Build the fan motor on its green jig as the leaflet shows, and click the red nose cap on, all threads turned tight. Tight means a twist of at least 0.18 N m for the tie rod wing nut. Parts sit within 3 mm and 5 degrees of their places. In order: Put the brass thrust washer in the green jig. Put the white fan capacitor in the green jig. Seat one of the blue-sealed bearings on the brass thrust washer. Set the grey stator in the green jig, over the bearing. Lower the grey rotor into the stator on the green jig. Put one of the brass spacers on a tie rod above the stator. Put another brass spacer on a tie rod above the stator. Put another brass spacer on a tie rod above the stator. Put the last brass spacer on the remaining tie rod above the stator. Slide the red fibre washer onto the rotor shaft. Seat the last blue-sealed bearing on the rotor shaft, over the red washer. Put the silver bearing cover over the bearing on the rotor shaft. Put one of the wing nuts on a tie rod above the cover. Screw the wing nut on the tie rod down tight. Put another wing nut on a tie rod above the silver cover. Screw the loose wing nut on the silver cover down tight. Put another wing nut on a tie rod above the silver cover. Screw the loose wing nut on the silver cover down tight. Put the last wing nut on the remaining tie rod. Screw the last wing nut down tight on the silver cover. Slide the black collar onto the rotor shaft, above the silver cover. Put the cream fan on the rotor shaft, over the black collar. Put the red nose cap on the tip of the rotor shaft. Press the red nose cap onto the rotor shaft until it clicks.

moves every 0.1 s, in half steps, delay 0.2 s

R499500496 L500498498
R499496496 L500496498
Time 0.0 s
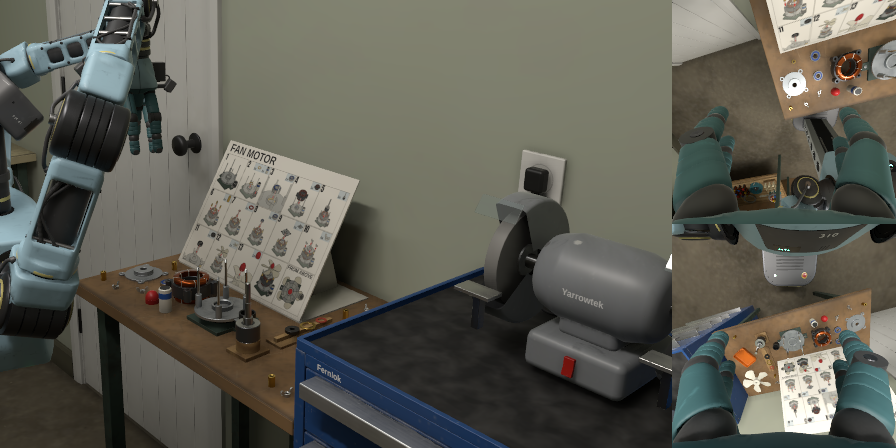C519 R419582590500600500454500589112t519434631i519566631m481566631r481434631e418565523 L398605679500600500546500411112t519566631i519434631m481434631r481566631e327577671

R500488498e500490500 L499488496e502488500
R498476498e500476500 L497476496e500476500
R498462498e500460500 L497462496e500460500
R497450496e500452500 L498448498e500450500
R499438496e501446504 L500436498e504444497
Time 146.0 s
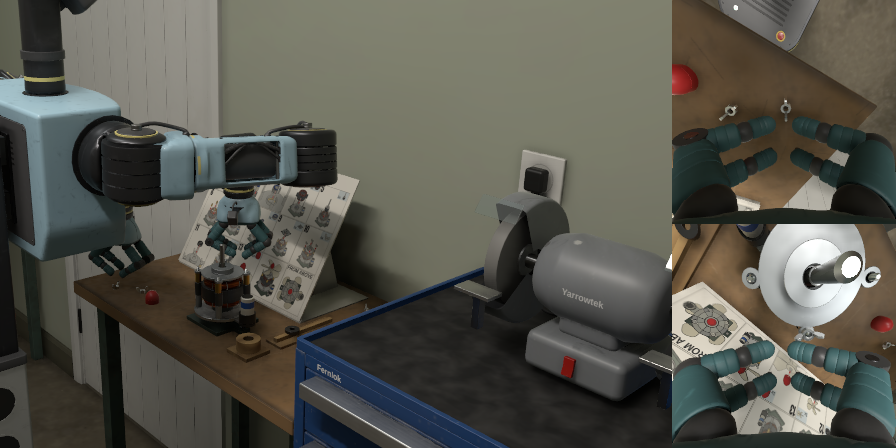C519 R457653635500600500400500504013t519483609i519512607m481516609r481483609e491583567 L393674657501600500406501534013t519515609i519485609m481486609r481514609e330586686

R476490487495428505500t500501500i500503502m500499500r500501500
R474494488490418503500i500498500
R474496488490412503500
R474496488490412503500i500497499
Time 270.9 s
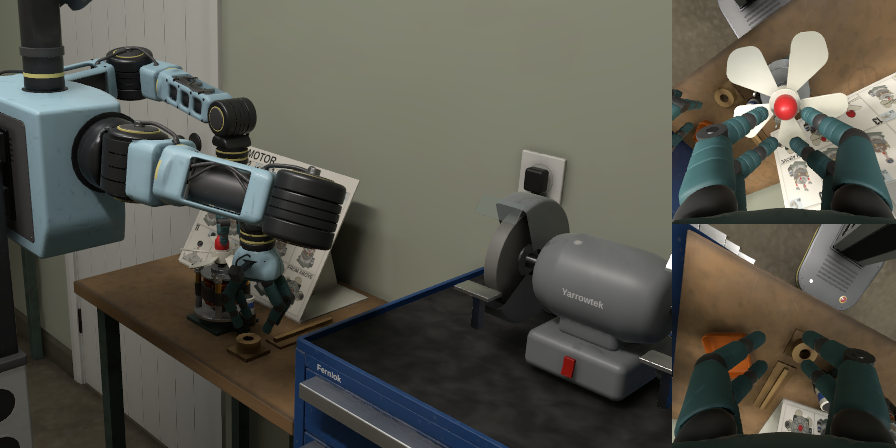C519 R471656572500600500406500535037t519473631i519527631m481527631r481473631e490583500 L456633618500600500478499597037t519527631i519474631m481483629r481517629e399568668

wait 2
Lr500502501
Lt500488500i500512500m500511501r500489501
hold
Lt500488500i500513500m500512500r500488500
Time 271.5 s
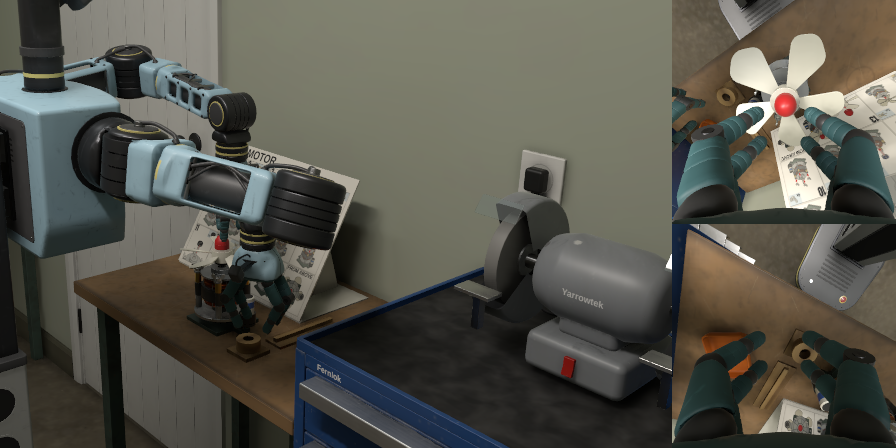C519 R471656572500600500406500535037t519473631i519527631m481527631r481473631e490583500 L456631618500600500478499597041t519528631i519472631m481473631r481528631e399567668

Lt500496499i500506498m500506498r500494498
Lt500485494i500523490m500523490r500477490
Lt500496499i500507498m500506498r500493498
Lt500485493i500523489m500522489r500477489
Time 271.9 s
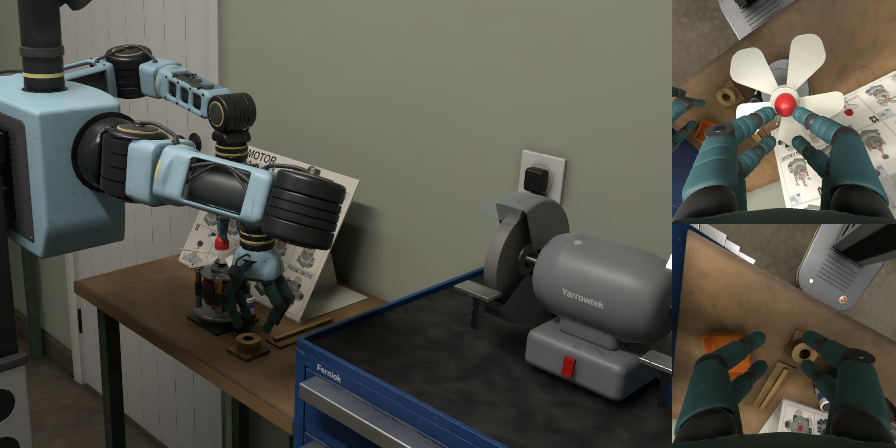C519 R471656572500600500406500535037t519473631i519527631m481527631r481473631e490583500 L456631617500600500478499597016t519516631i519484631m481484631r481516631e399567668

Lt500503503i500494504m500495504r500505504
Lt500494497i500509496m500511495r500489495
Lt500503503i500493504m500495503r500506503
L498504500t500498499i500504499m500504498r500495498
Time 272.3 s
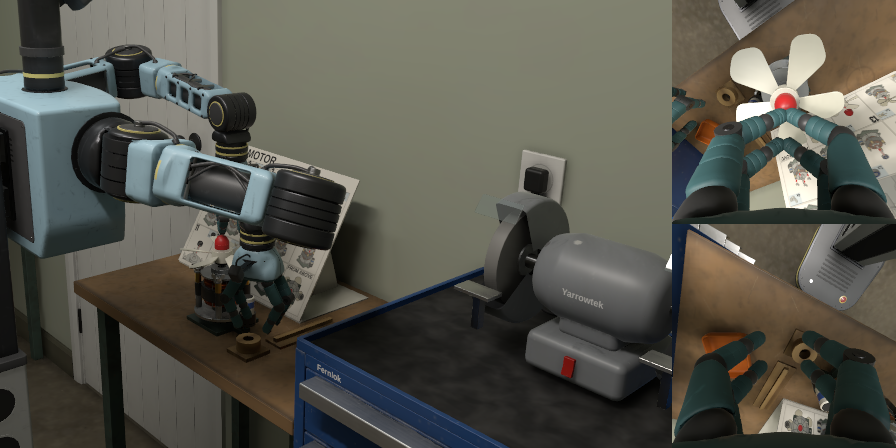C519 R471656572500600500406500535037t519473631i519527631m481527631r481473631e490583500 L456631617500600500478499597000t519509629i519495628m481493628r481507629e399567668

L498514500t500503502i500493503m500495502r500505502
L498524500m500496502r500504502
L496530501
L496532501t500503502
L498530498t500505504
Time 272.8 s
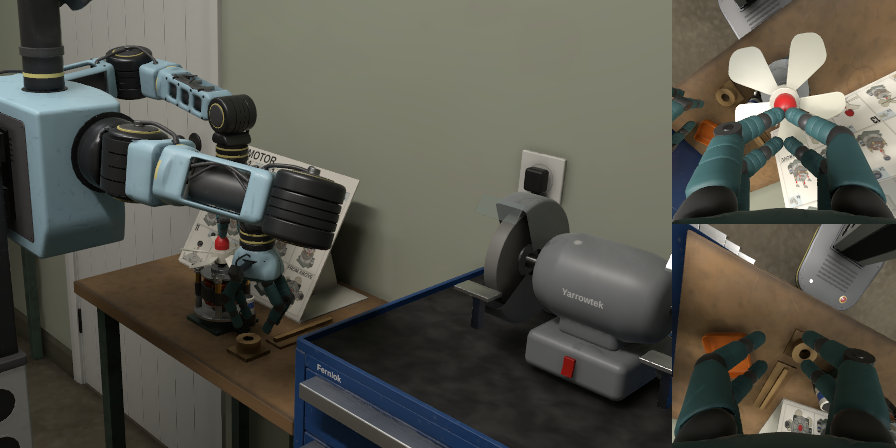C519 R471656572500600500406500535037t519473631i519527631m481527631r481473631e491583500 L456632618499600501478499597002t519508629i519490630m481490630r481510630e399568668

L500520498t500502502i500506498m500507497r500493497
L500504498t500496499i500517493m500517492r500482492
L500496498t500489495i500526486m500525485r500474485
L498494498t500490496i500523488m500519489r500480489
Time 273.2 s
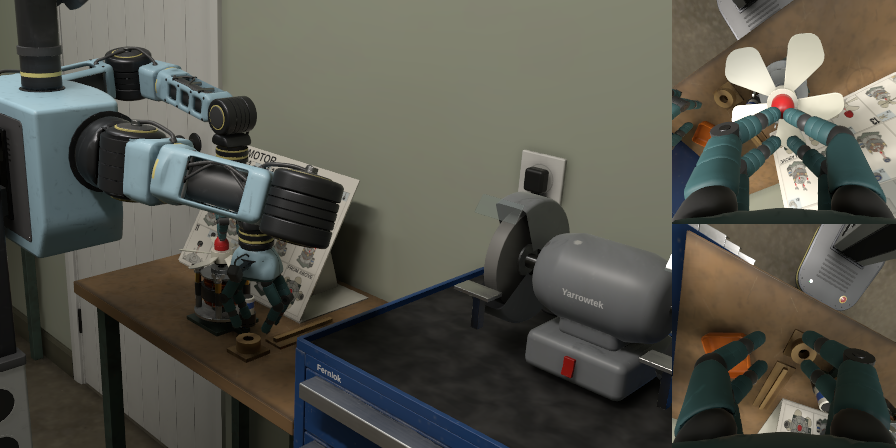C519 R471656572500600500406500535037t519473631i519527631m481527631r481473631e491583501 L455633618499600501478499597001t518507628i519489630m481490631r481510631e400568668

Lt500494498i500514493m500513494r500487493
Li500511495m500511495r500489495
R496498501 Lt500505503i500493502m500494502r500506502
Lt500505503m500494502
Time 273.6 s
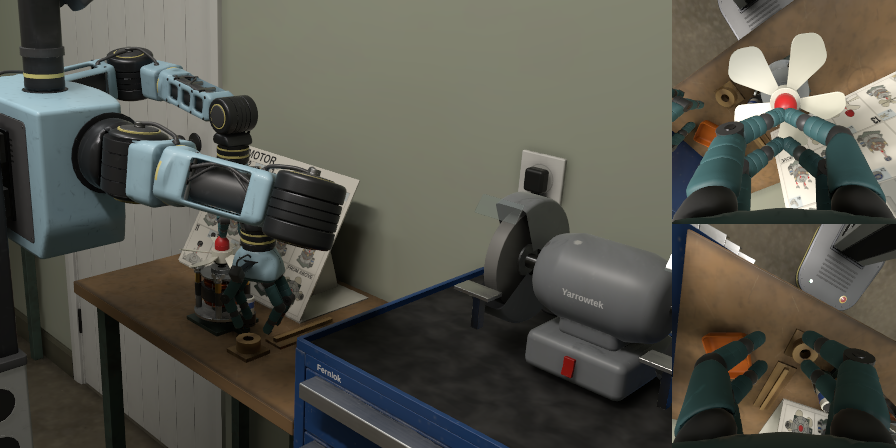C519 R471656572500600500406500535037t519473631i519527631m481527631r481473631e490583500 L456632617499600501478499597000t518506628i519495628m481494628r481505629e400568668

Lt500510502i500488502m500489502r500511502
Lt500517501i500482501m500482501r500518501
hold
L498508500m500489500
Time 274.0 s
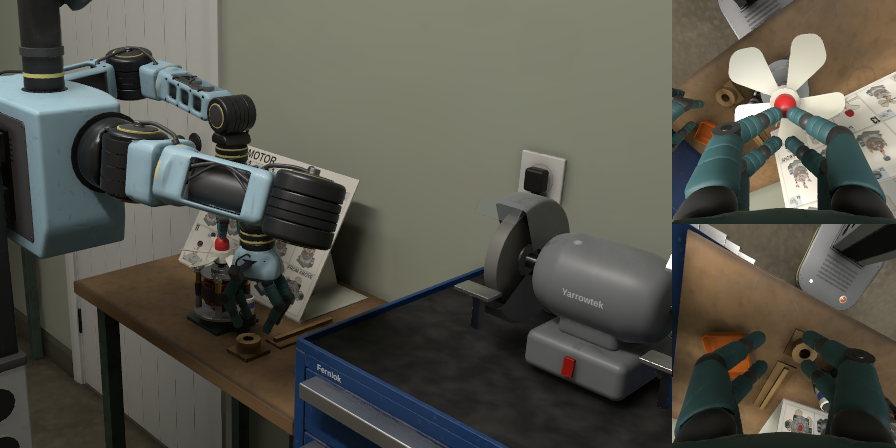C519 R471656572500600500406500535037t519473631i519527631m481527631r481473631e490583500 L456632618500600500478499597006t518512631i519489630m481489630r481510631e399568668

L496518501i500495500
L498526500
L496526501r500501500
L498518500e502500498
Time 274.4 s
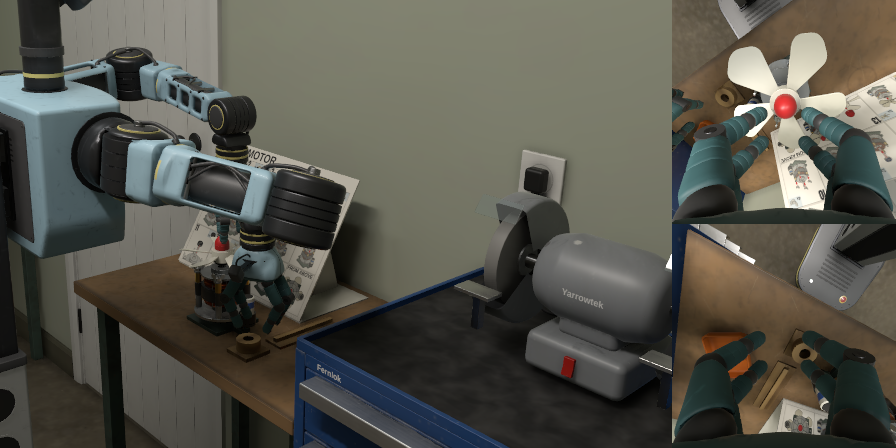C519 R471656572500600500406500535037t519473631i519527631m481527631r481473631e491583500 L456633618500600500478499597035t518526631i519475631m481474631r481525631e399569668

L496510501e502498498
hold
hold
hold
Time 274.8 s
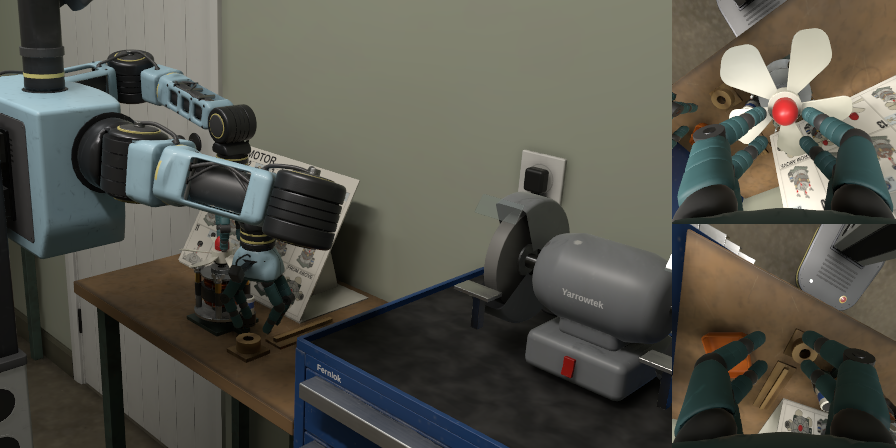C519 R471656572500600500406500535037t519473631i519527631m481527631r481473631e490583500 L456637618500600501478499597036t518526631i519474631m481474631r481526631e400570668

Lt500495500i500505500m500505500r500495500
hold
Lt500495500r500495500
Lt500495500i500505500m500505500r500495500
Lt500499500i500504500m500505500r500495500
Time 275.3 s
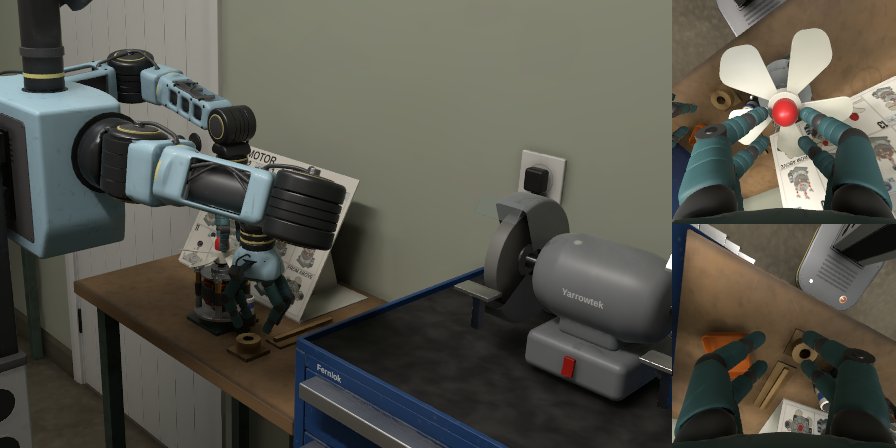C519 R471656572500600500406500535037t519473631i519527631m481527631r481473631e491583500 L456637618500600500478499597030t518523631i519477631m481476631r481523631e400569668

Lt500499500i500502500m500502500r500499500
Lt500496499i500505499m500504499r500496499
Lt500494498i500506498m500504498r500495498
Lt500493498i500507498m500505498r500494498
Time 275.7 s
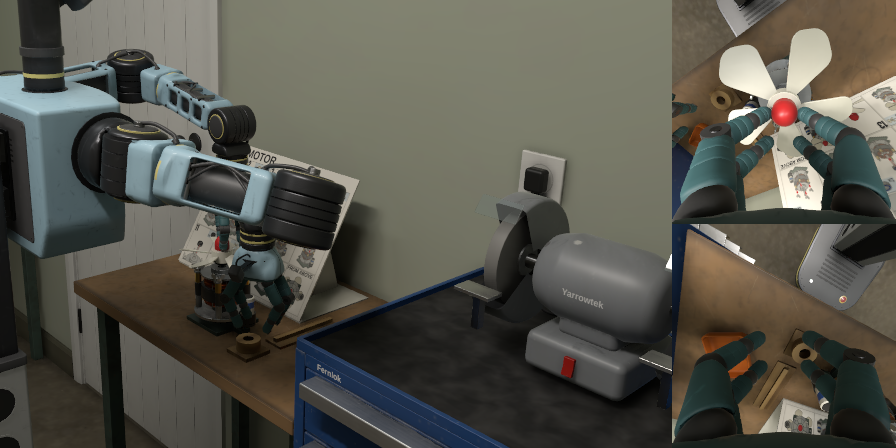C519 R471656572500600500406500535037t519473631i519527631m481527631r481473631e490583500 L456637618500600500478499597025t518521631i519480631m481481631r481519631e400569668

L498496500
L498494498
L498492498
L498492498t500495499i500507498
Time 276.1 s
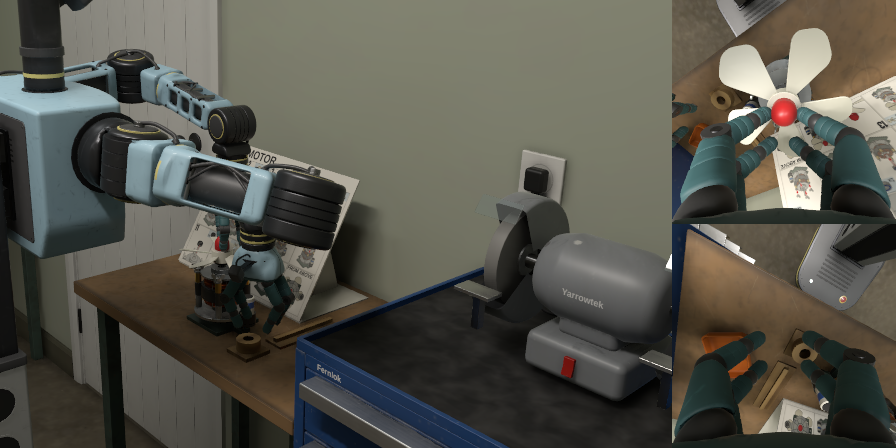C519 R471656572500600500406500535037t519473631i519527631m481527631r481473631e490583500 L456637618500600500478499597023t518520631i519480631m481486629r481513629e400569668

L498492500
hold
hold
hold
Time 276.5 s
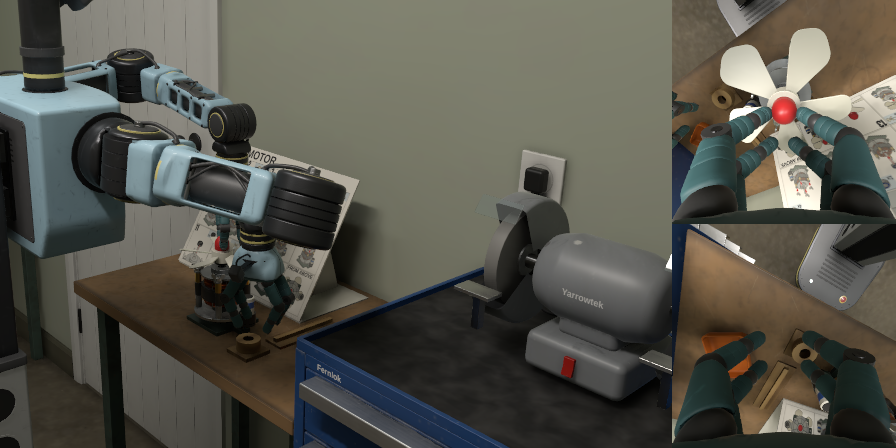C519 R471656572500600500406500535037t519473631i519527631m481527631r481473631e490583500 L456636618500600501478499597023t518519631i519481631m481486629r481513629e400569668

L496496499t500497499i500505498
Lt500499500i500502500
L496494499t500501500i500499500m500499500r500501500
L496490501t500503500i500496500m500496500r500504500
L496474501t500505500i500494500m500494501r500506501
L494456503t500517500i500484500m500482502r500519502
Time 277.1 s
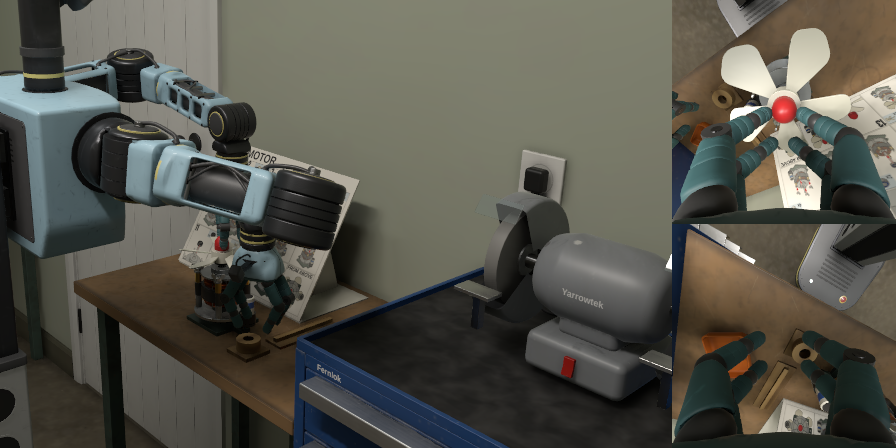C519 R471656572500600500406500535037t519473631i519527631m481527631r481473631e490583500 L456636618500600501478499597024t518520631i519480631m481486629r481513629e400569668

L476446518t500517500i500484500m500480502r500521502
L452444535t500512499m500483501r500518501
L427448555m500490500r500511500
L409452569t500501500m500495500e408476562
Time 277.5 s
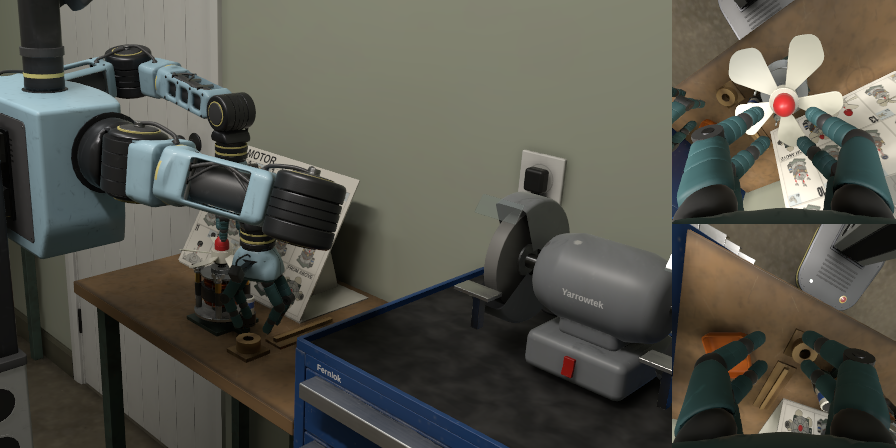C519 R471656572500600500406500535037t519473631i519527631m481527631r481473631e490583500 L455630618500600500478499597049t518534632i519468631m481473631r481527631e398567669

L401456575e396478561
L401460573
L416466562m500499500r500501500
L432474548
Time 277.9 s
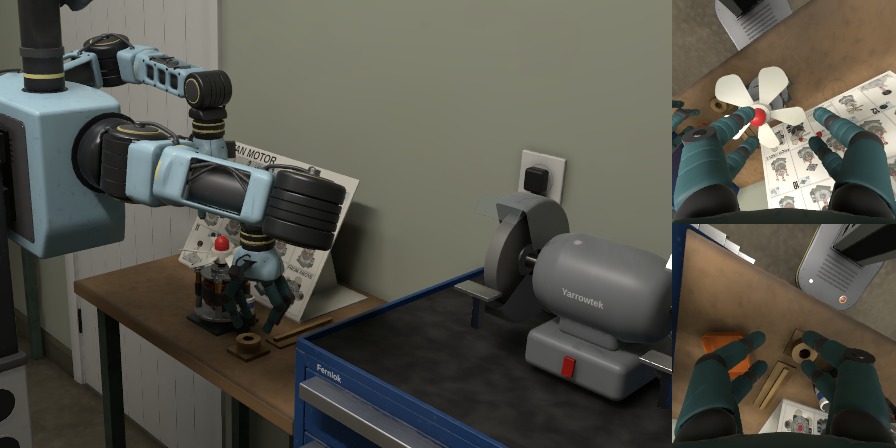C519 R471656572500600500406500535037t519473631i519527631m481527631r481473631e490583500 L440621630501600500477500597060t518538631i519462631m481463631r481537631e380562681

L458484530
L478492515
L491496505
hold
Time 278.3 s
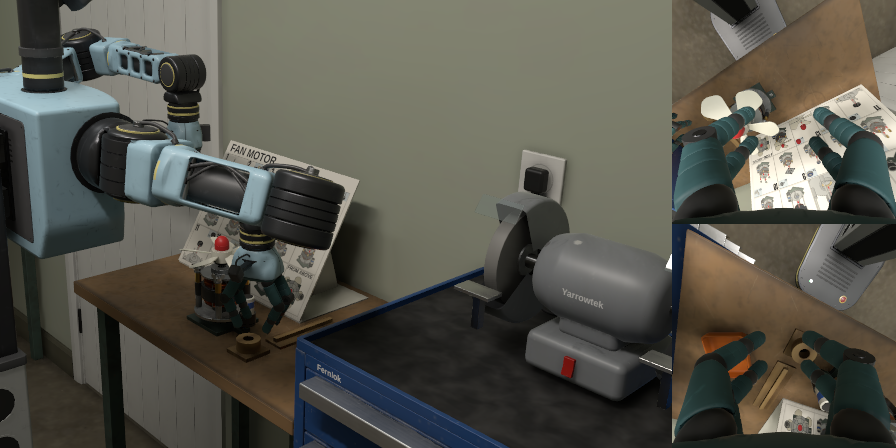C519 R471656572500600500406500535037t519473631i519527631m481527631r481473631e490583500 L430617637500600500478500597060t518538631i519462631m481462631r481538631e370562684

hold
hold
hold
hold
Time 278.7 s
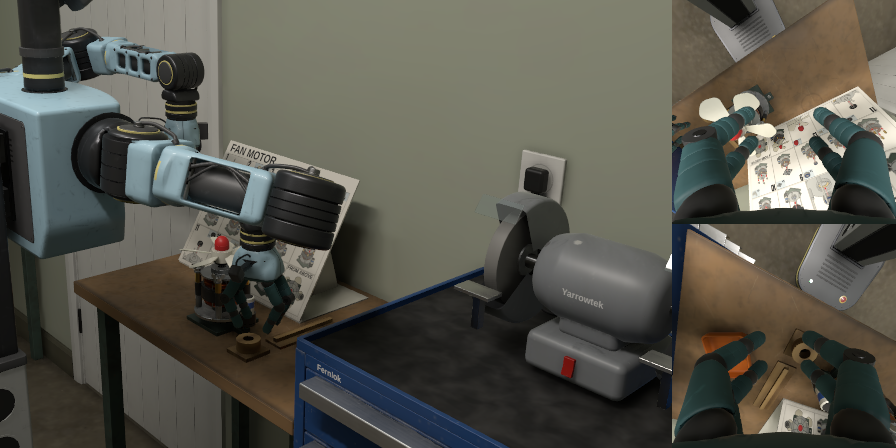C519 R471656572500600500406500535037t519473631i519527631m481527631r481473631e490583500 L430617637500600500478500597060t518538631i519462631m481462631r481538631e370562685

hold
hold
hold
hold
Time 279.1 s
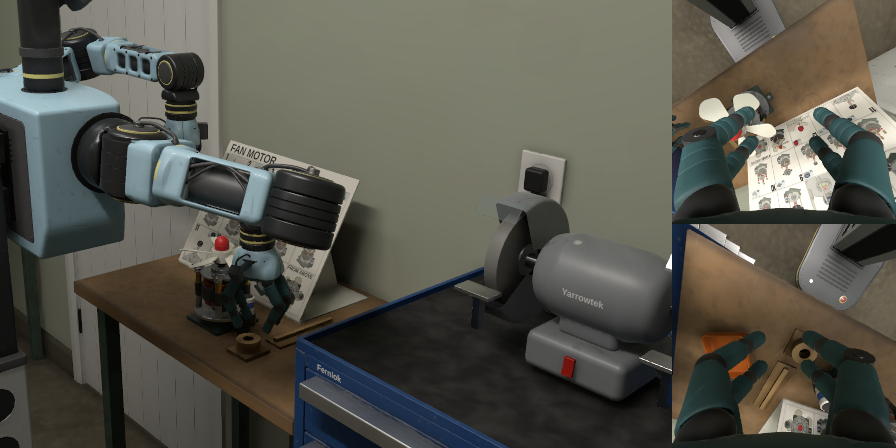C519 R471656572500600500406500535037t519473631i519527631m481527631r481473631e490583500 L430617637500600500478499597060t518538631i519462631m481462631r481538631e370562685

hold
hold
hold
hold
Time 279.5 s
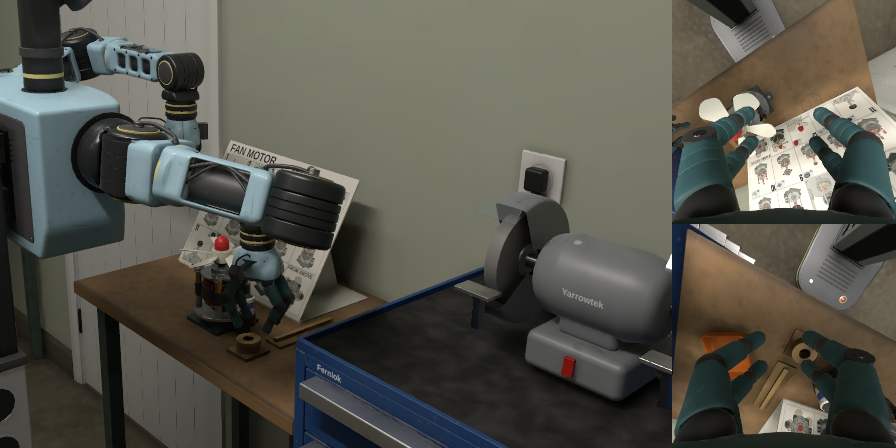C519 R471656572500600500406500535037t519473631i519527631m481527631r481473631e490583500 L430617637500600500478499597060t518538631i519462631m481462631r481538631e370562685

done
